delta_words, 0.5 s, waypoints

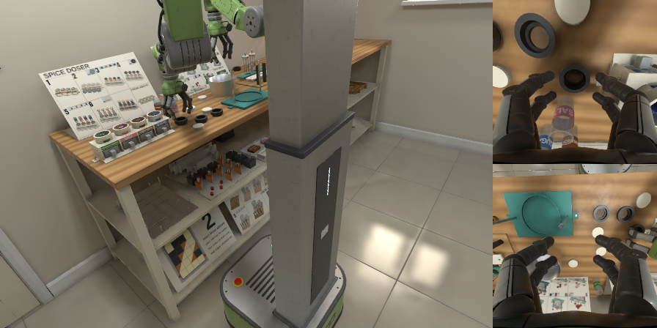R -138 253 1305, 0 100 1, -67 1 -74, 62, tips 18 -39 147, 18 39 147, -18 39 147, -18 -39 147. L -332 434 1150, 0 100 0, -66 0 -75, 61, tips 18 39 146, 18 -39 147, -18 -39 147, -18 39 147. Base. Camera 1333, -5 53 85, 100 9 0

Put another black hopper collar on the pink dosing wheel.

R right 0 open 1t500501500i500500500m500500500r500500500 L right 1 down 25 away 1 tipaway 0t500500500i500500500m500500500r500501500 B500500500
